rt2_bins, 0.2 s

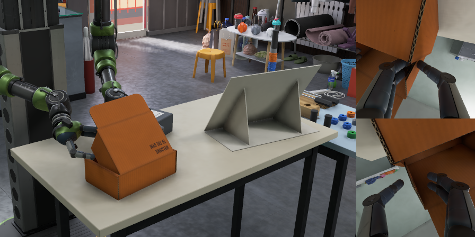R 565 -101 924, 91 33 -23, -26 92 29, 48, tips 0 -34 145, 12 31 146, -12 32 146. L 542 117 901, 94 -30 -18, 28 95 -15, 0, tips 0 10 144, 12 -4 144, -12 -6 147. Base. Camera 1690 -741 1555, -71 60 -38, 63 77 3

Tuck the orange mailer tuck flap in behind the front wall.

0 117 124 130 128 128 128 157 128 128 128 128 128 128 128 128 128 128 128 128 128 128 128 255 128 128 128 128 128 128 128 128 128 128 128 128
